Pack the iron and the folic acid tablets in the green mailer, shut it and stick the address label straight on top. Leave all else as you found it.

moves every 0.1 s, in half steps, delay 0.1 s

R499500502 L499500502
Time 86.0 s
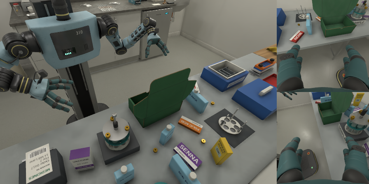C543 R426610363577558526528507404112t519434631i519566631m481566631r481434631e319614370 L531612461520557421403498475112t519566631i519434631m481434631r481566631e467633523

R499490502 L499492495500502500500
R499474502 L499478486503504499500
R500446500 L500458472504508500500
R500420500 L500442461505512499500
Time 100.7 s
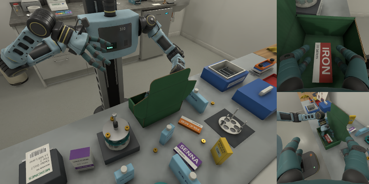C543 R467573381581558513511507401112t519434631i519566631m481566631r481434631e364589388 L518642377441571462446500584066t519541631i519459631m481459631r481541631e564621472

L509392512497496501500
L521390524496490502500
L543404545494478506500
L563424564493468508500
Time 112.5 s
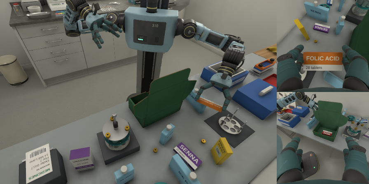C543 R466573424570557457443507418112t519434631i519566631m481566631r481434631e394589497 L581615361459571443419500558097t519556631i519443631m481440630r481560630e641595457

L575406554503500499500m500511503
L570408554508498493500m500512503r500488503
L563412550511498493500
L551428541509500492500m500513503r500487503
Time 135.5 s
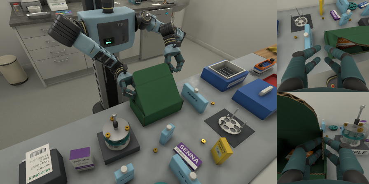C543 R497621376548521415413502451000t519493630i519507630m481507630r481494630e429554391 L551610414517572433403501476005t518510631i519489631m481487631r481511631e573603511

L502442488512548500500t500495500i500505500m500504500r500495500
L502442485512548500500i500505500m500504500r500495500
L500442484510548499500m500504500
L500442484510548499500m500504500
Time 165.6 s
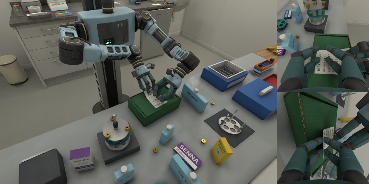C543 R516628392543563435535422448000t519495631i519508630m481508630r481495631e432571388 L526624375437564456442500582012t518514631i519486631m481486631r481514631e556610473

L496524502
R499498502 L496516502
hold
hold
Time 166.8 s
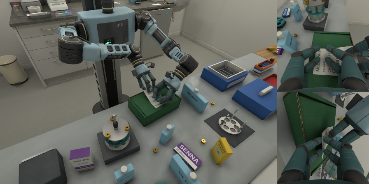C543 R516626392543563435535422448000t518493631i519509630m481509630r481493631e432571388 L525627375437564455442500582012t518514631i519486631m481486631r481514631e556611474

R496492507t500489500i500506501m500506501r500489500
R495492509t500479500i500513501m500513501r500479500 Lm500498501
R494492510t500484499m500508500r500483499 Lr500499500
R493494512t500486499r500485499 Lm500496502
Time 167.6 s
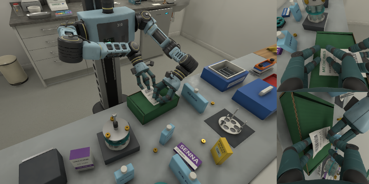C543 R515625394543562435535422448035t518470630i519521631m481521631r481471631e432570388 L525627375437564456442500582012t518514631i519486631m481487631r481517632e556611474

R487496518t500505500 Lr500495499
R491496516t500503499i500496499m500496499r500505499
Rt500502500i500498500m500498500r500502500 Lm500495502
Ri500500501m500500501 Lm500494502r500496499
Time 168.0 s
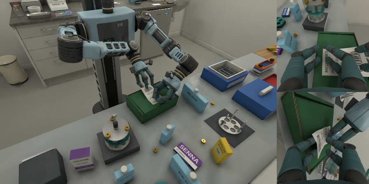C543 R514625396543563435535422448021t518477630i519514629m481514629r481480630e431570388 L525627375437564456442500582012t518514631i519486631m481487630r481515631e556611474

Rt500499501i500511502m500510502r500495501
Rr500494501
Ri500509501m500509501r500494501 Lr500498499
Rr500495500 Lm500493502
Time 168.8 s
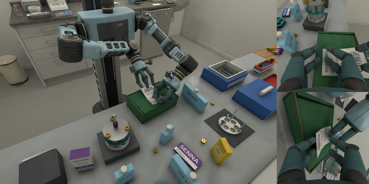C543 R513624397543563435535422448031t518477631i519524631m481524631r481473631e432569388 L525627375438564455442500582012t518514631i519486631m481487630r481512631e556611474

R491500511
R493500512r500502500 Lm500492503r500503501
R494500510 Lm500491503
hold
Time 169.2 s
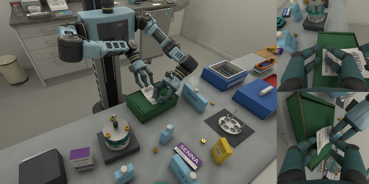C543 R512624399543563435535422448031t518477631i519524631m481524631r481475631e432569388 L525627375437564455442500582012t518514631i519486631m481487630r481513631e556611474

Lr500503501
Lm500491503
hold
Lm500490503
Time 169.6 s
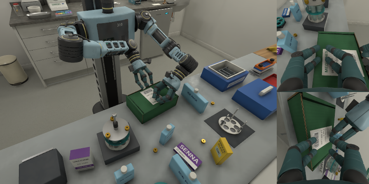C543 R512624399543563435535422448031t518477631i519524631m481524631r481476631e432569388 L525627375437564455442500582012t518514631i519486631m481486631r481514631e556611474

R494494503t500490500i500509500m500509500r500491500 L500500500
R482486511 L500490500
R465474512500496500500t500490500i500510500m500510500r500490500 L499482513t500506500i500494501m500484502r500509500
R446462506500484500500t500487500i500514500m500514500r500486500 L498480543500498500500m500486501r500506500
R433454492500472500500 L497486565m500498499r500504500
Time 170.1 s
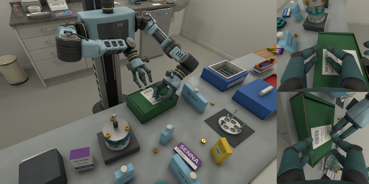C543 R509622400544563436536422448050t518466631i519533631m481533631r481467631e430568387 L526626376438564455442500581017t518517631i519484631m481476633r481519632e556611474

R428456477500462500500 L497498565i500497500m500505498e528516555
R430458465500456500500 L498510547m500508498r500499500
R433462457500454500500 L498520524
R433464452500454500500 L498522511
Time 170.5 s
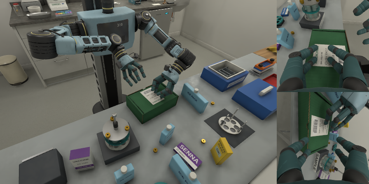C543 R498615396557563447546422457069t518457631i519542631m481542631r481458631e408564384 L525625386438564454441501581024t518520631i519480631m481478632r481520632e560614483

R434464455500454500500
R435464456500454500500 L498502503
R439464458500454500500 L499492502m500501500
R447468460500460500500 L488486493m500502500
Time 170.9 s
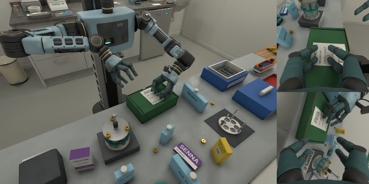C543 R487609389568563464556423471069t518457631i519543631m481543631r481457631e378567391 L525627386438564455441501581024t518520631i519480631m481478631r481520631e561615484

R456472468498468499500 L463480476
R471478479498478499500 L443484467
L441496466
R495494497500494500500 L457508475
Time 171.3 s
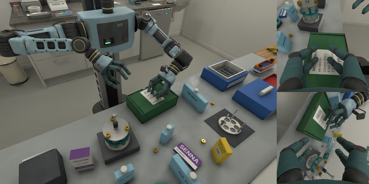C543 R480605384574563477560422481069t518457631i519543631m481543631r481457631e363571400 L519625382438564455442500581024t518520631i519480631m481480631r481520631e559614480

R499498502 L479518488
L492520498
hold
L501502503
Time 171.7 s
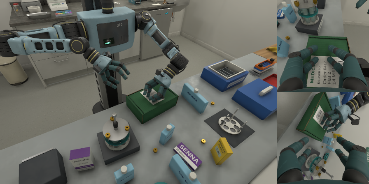C543 R480604383575563478560422482069t518457631i519543631m481543631r481457631e362571400 L515627379438564455441500581024t518520631i519480631m481481631r481520631e556614477

L501492503m500499500
L493484512
L480480535
L471486550
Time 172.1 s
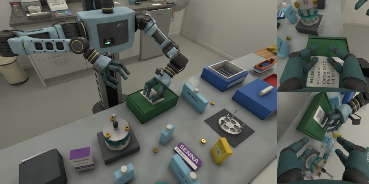C543 R480604383574563478560422482069t518457631i519543631m481543631r481457631e363571400 L515626380438564455441500581024t518520631i519480631m481480631r481520631e556614477

L470498552
L478510538
L488518521
L495520509
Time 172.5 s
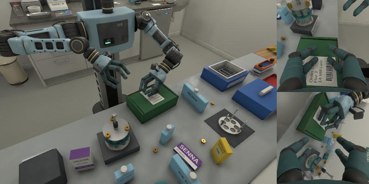C543 R480604384575563478560422482069t518457631i519543631m481543631r481457631e362571400 L510626387438564455441501581024t518520631i519480631m481479631r481520631e558617482

L498514503
L499502502
L501492503
L506484506
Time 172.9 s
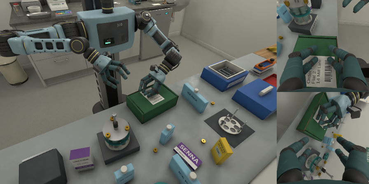C543 R480604384574563478560422482069t518457631i519543631m481543631r481457631e363571400 L510627388438564455441501581024t518520631i519480631m481479631r481520631e558618483

L520480514m500501501
L528484520m500501500
L529496521
L521508516
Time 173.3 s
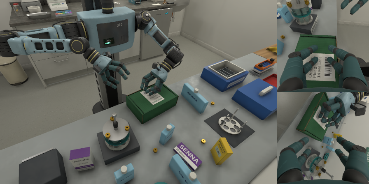C543 R480604383574563478560422482069t518457631i519543631m481543631r481457631e363571400 L513625390438564455441500581024t518520631i519480631m481480631r481520631e559617484

L511518509
L504520505
L501514503
L501502503
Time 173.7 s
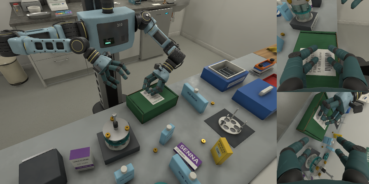C543 R480604383574563478560422482069t518457631i519543631m481543631r481457631e363571400 L515627391438564455441500581024t518520631i519480631m481480631r481520631e560618487

L501492503
L506484506
L518480513
L528484520
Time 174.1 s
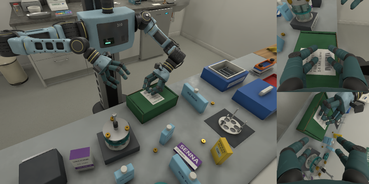C543 R480604383574563478560422482069t518457631i519543631m481543631r481457631e363571400 L515626391438564455441500581024t518520631i519480631m481480631r481520631e560617487

L528496520
L521508516
L510518510
L504520505
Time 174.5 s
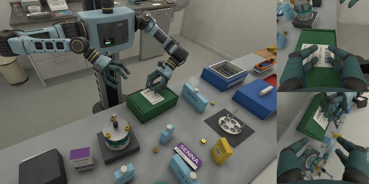C543 R480604384574563478560422482069t518457631i519543631m481543631r481457631e363571400 L519626394438564455441500581024t518520631i519480631m481480631r481520631e562617490

hold
L501506503
hold
hold
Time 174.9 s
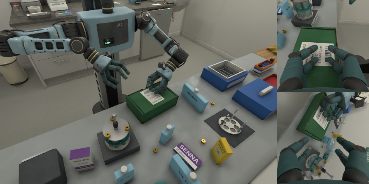C543 R480604384574563478560422482069t518457631i519543631m481543631r481457631e363571400 L520627394438564455441501581024t518520631i519480631m481480631r481520631e562618491

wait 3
R502500504 Lm500500501
hold
hold
Lm500499501
hold
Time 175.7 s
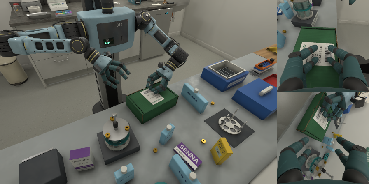C543 R480604384574563478560422482069t518457631i519543631m481543631r481457631e363571400 L520627394438564455442501581024t518520631i519480631m481480631r481520631e562618491

hold
L499488502
L504468505502498501500t500505500i500495500m500493501r500506500e509482496
L519440520501494503500t500517500i500483500m500480500r500517500
L539422541499488502500t500528500i500472500m500471499r500529500
L557418561498482503500t500528500i500472500m500472499r500528500
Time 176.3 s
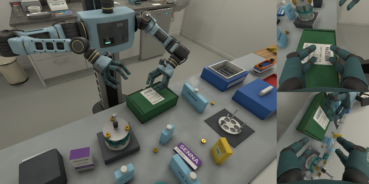C543 R480605383574563478560422482069t518457631i519543631m481543631r481457631e363571400 L521622396439564454440500580042t518530632i519472632m481470632r481528632e563615491

L571420573496478502500m500482499r500520499
L575426578498476503500t500508499m500491499
L575430575498478503500
L561444563498482503500
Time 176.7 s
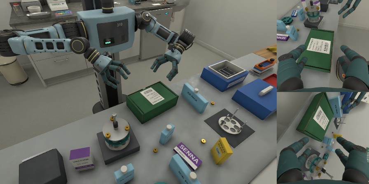C543 R480604384575563478560422482069t518457631i519543631m481543631r481457631e363571400 L533608407444562445430500571088t518553631i519448632m481448631r481552631e569611503

L545458546499488502500
L525474528
L511488513500496500500
hold
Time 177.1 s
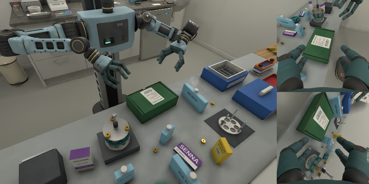C543 R480604384574563478560422482069t518457631i519543631m481543631r481457631e363571400 L540602415448561441425500566089t518553631i519448631m481447631r481553631e572606513

hold
R499498502 L499498502
hold
hold
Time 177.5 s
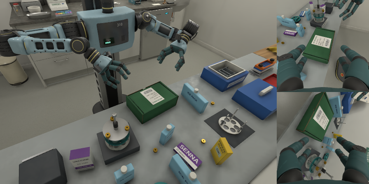C543 R480604384574563478560422482069t518457631i519543631m481543631r481457631e363571400 L540601415448561440425500566089t518553631i519448631m481447631r481553631e572606514

hold
hold
hold
hold
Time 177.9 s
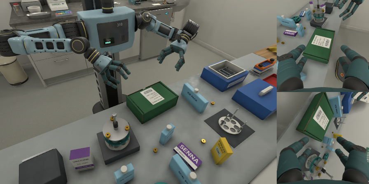C543 R480604384574563478560422482069t518457631i519543631m481543631r481457631e363571400 L540601415448561440425500566089t518553631i519448631m481447631r481553631e572606514

done
